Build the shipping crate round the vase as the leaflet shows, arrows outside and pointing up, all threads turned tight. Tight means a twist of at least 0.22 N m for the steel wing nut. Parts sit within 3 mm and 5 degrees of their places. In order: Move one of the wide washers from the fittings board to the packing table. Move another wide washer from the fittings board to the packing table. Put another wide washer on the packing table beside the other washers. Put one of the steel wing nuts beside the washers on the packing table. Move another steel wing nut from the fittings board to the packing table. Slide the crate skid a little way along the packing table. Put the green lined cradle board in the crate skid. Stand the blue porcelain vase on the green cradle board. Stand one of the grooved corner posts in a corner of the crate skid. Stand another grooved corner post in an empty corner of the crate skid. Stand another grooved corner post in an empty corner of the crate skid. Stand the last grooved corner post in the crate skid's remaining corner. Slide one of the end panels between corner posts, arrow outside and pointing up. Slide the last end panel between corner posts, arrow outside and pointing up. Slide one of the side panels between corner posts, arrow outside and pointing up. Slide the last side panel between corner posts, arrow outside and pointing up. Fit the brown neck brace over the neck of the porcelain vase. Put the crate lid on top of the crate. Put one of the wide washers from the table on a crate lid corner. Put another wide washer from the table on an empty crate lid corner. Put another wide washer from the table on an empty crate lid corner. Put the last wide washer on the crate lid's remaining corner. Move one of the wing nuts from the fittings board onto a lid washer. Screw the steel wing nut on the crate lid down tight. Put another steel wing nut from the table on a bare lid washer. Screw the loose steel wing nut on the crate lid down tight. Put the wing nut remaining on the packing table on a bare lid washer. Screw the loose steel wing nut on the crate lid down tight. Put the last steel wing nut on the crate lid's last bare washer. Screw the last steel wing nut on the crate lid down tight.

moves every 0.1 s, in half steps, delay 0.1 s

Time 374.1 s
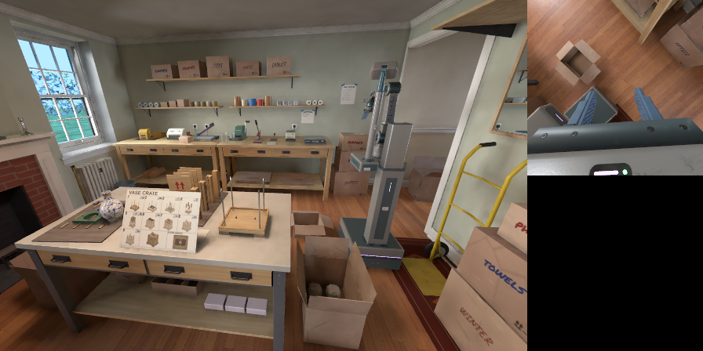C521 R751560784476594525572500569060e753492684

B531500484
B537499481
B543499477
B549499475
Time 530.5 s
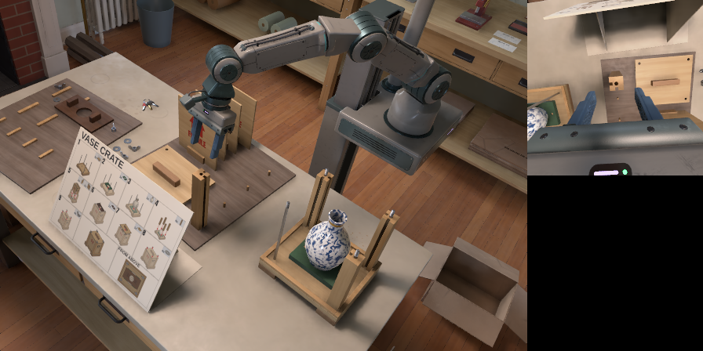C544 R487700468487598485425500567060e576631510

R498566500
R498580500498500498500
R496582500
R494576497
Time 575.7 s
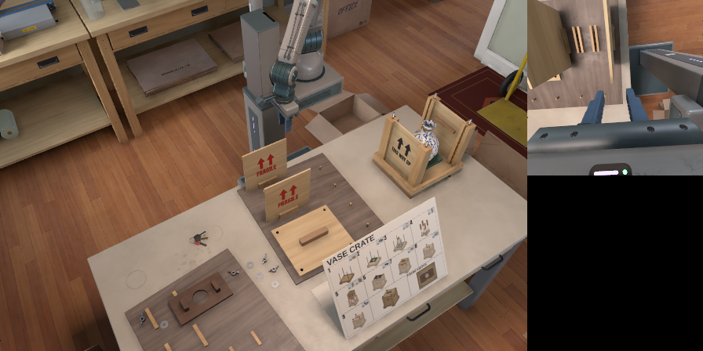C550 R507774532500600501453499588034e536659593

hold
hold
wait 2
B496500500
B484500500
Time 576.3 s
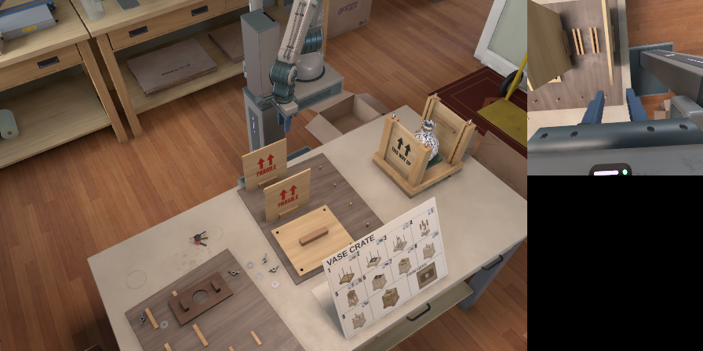C550 R507774531500600500453500588034e536659594

B469500500
B462500501
B467500501
B482500501
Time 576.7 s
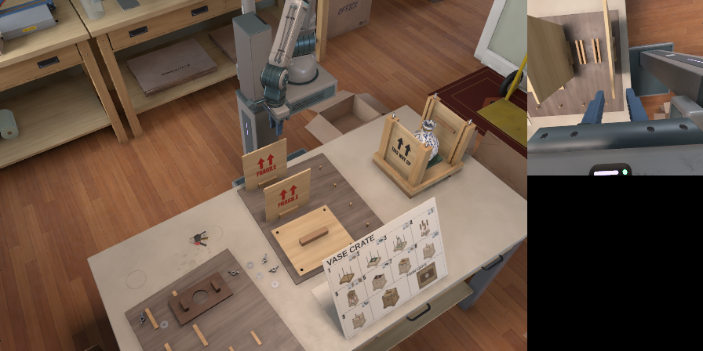C550 R498774526500600500453500588034e527659588

hold
hold
hold
hold
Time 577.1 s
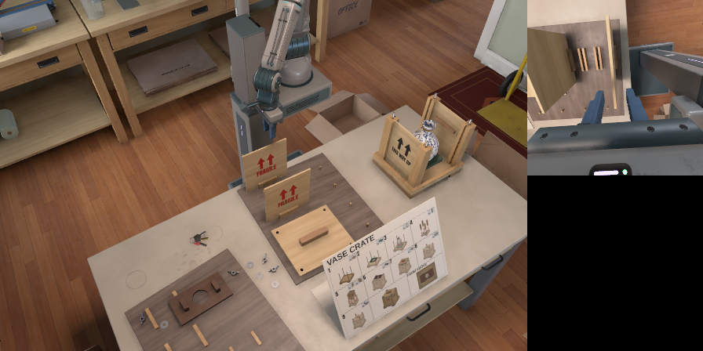C550 R494774524500600500453500588034e523659586

hold
hold
R500512498
R499528496
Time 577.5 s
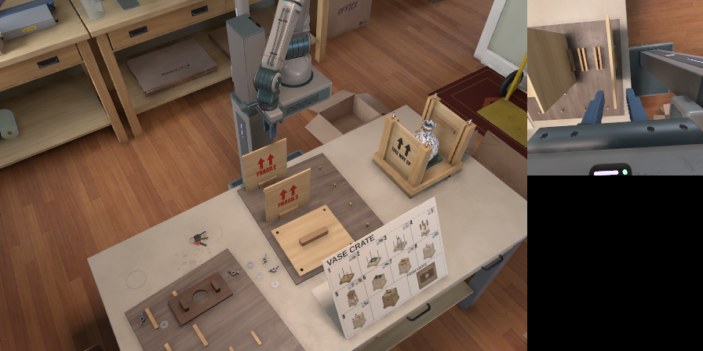C550 R494774524500600500453500588034e523659586

R499550494
R496564493
R497568495
R499562496
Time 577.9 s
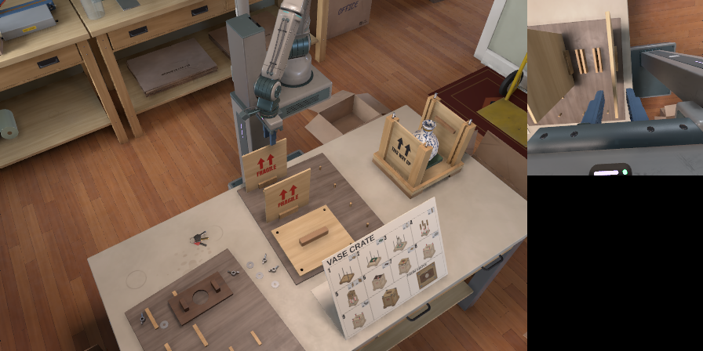C550 R494784523500600500453500588034e524663578

R500556500
R500550500
R500538500
R500522500
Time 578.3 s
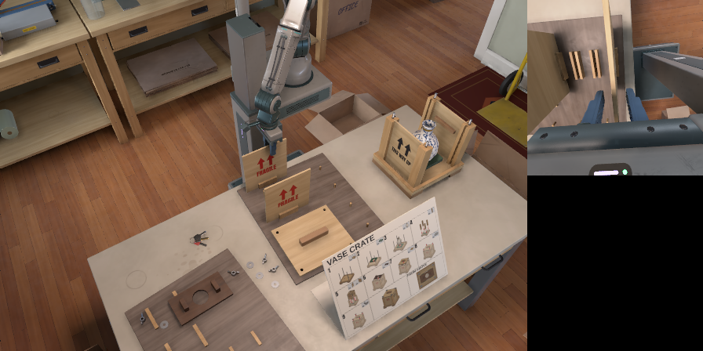C550 R494796522500600500453500588034e523668570

R500510502
hold
hold
R500500500500500500466
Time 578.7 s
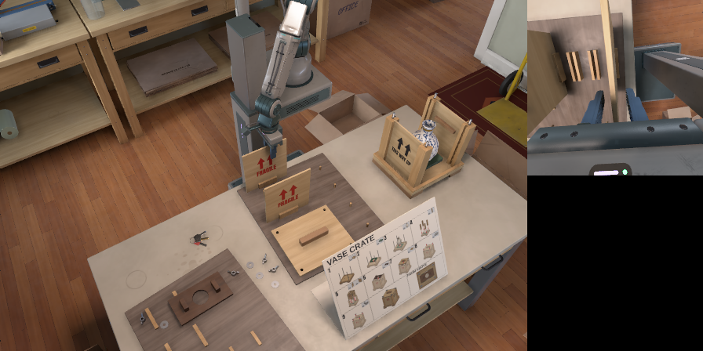C550 R494799523500600500453500588034e523670568

hold
hold
hold
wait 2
R500486500
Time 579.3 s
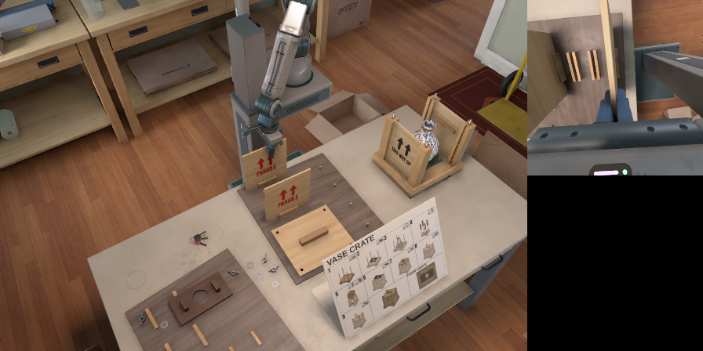C550 R494799523500600500453500588006e523670567

R500470500
R500446502
R501424504
R503406512
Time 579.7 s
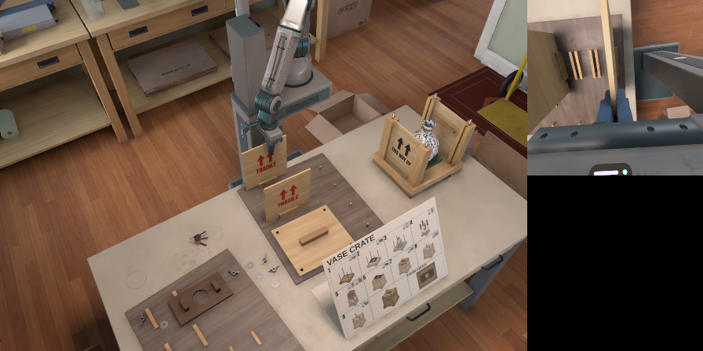C550 R494794523500600500453500588006e524667572

R505398521
R507398529
R506400533
R507400535
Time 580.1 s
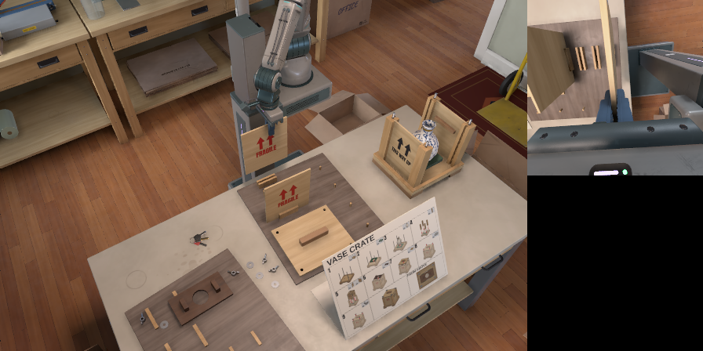C550 R495770527499600500453500588006e523656594

R507398537
R509398537
R511402534501498498500
R518412529501494498500
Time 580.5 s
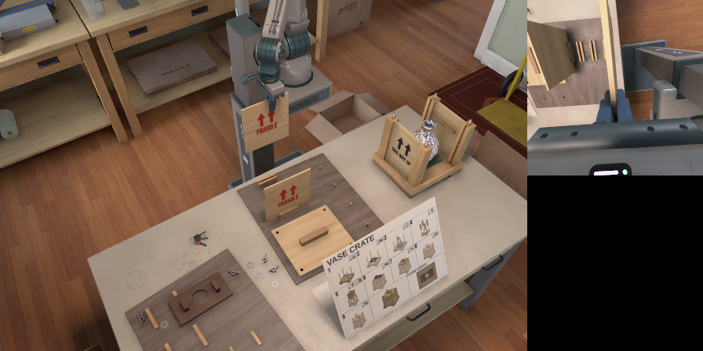C550 R497749535499600500452500588006e516652615

R524420521500486500500
R532436511500478500500
R539450500500470500500
R550468487500460500500
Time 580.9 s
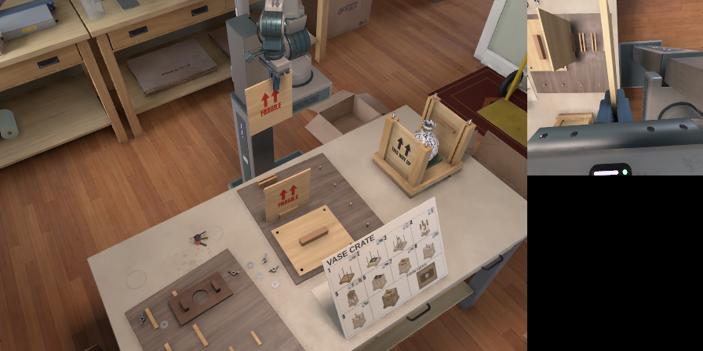C550 R501734539500600500445500583006e512652623

R558480477500452500500
R563490472500448502500
R566496469500446502500
R570500468500444500500
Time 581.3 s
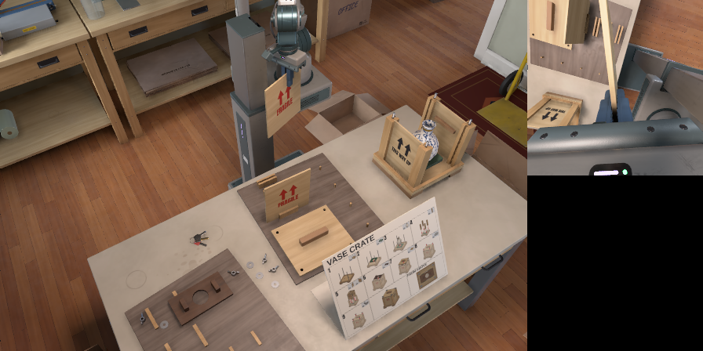C550 R514729534499600500418499557006e514652619

R570500468500442500500
R571498470500442500500
R572498474500442500500
R573500479500442500500
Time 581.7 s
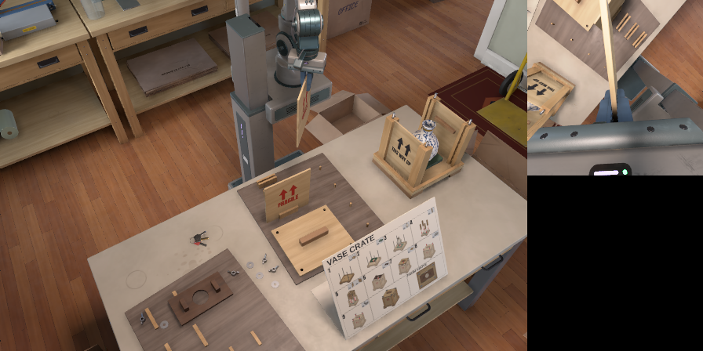C550 R527730528499600500403499523006e519652614

R579500484500442500500
R582500490500444500500
R583498494500444500500
R586498497500444500500e520504481
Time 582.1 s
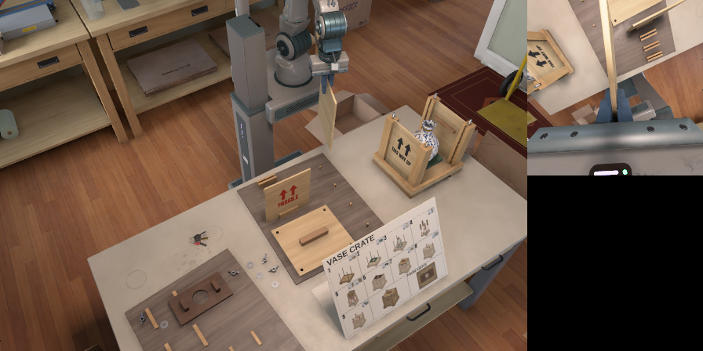C550 R544730524499600501402499481006e525653609

R588500498500442500500
R586500499500442500500
R589500502500442498500
R588500507500444498500
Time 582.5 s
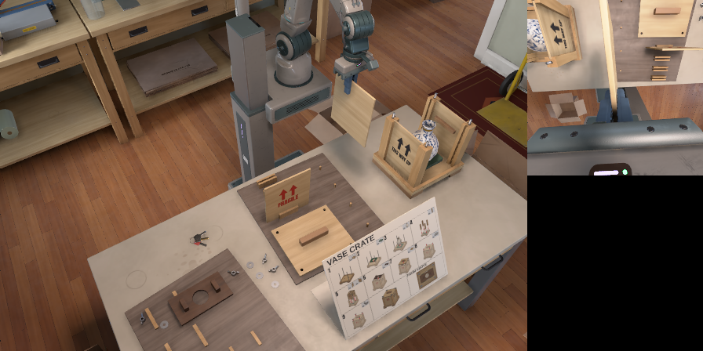C550 R562730524499600500419499442006e531654604

R587498511500442500500
R589498517500442500500
R590500523500444500500
R588500529500444500500
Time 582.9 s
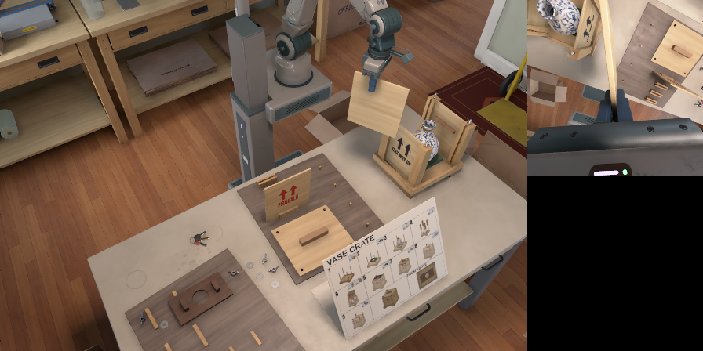C550 R581730526499600500450500413006e537656601

R589500535500442500500
R590500539500442500500
R591500541500444500500
R591498543500442498500
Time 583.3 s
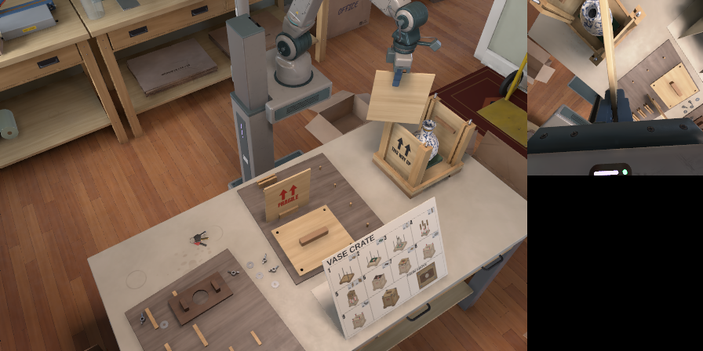C550 R600730533499600500490500400006e544658599

R591498543500442498500
R587500542500444500500
R577500536500450500500
R558500527500464500500
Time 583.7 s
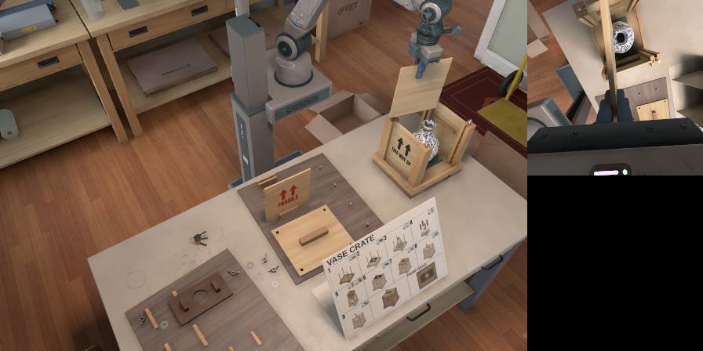C550 R619730541499600500532500405006e552661598

R537498517500476500500
R519500510
R505500503500496498500
hold
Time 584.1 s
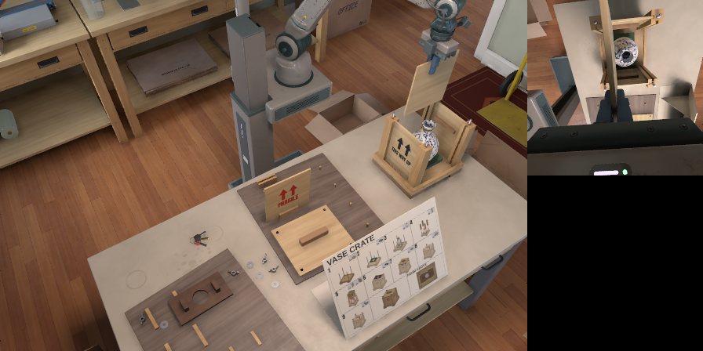C550 R628730545499600500550500413006e556664597

hold
R496498507502500500500
R490500519
R482502534502500500500
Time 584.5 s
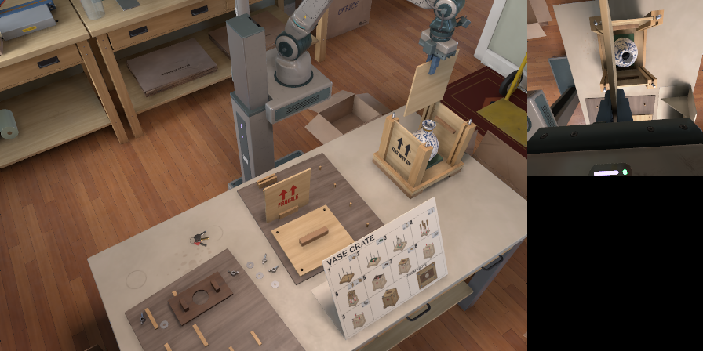C550 R628730546500600500550500413006e556663597

R478504543503500497500
R480514536
R487526524
R495532512
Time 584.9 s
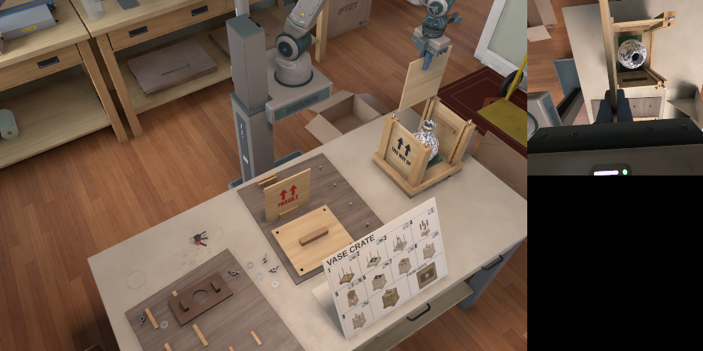C550 R624732553501600501550500413006e550660601

R499528504
R498518500
R500510500
hold
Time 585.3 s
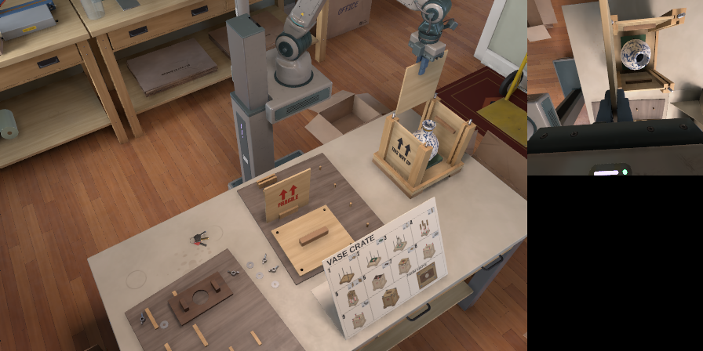C550 R623738555501600502550501413006e550660602

hold
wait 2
R500502500
R500506500
R498510500
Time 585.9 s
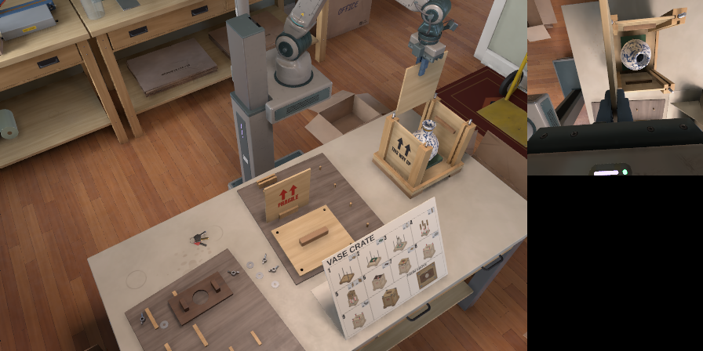C550 R623739555501600502550501413006e551660602

R500510500
R500508500
hold
hold
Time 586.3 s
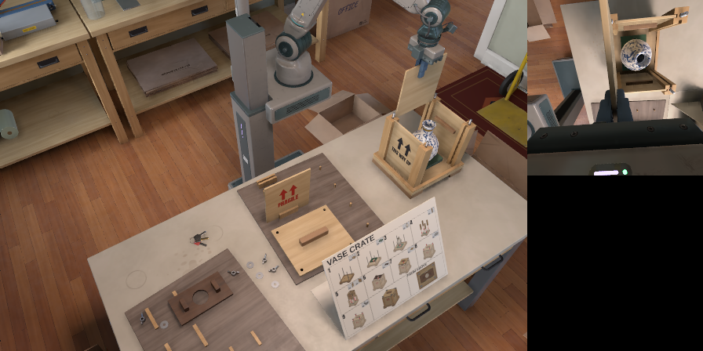C550 R623741555501600502550501413006e551660601

hold
R500510500
R500524500
R500548500
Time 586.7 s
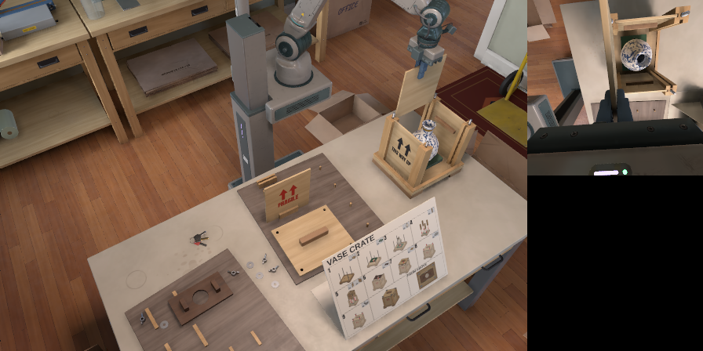C550 R623742555501600502550501413006e551660601

R500568502
R500582502
R500586500
R500594500e526522473
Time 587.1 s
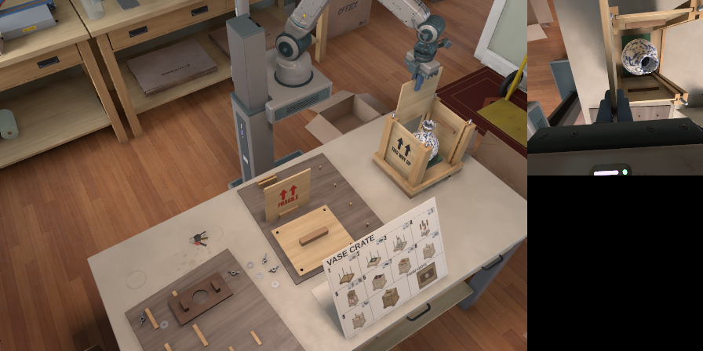C550 R623760555501600502550501413006e556663598

R500598500
R500598500
R498594500
R498584500
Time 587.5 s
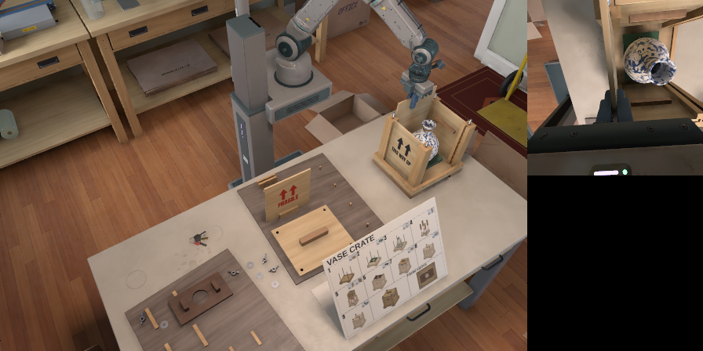C550 R623778555501600502550501413006e561667594

R500570500
R500544502
R499520502
R498504500
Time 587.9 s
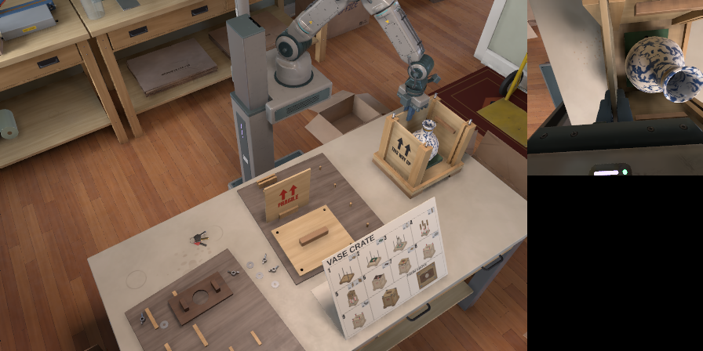C550 R623791555501600502550501413006e567672590

hold
hold
hold
R500502500
R500504500
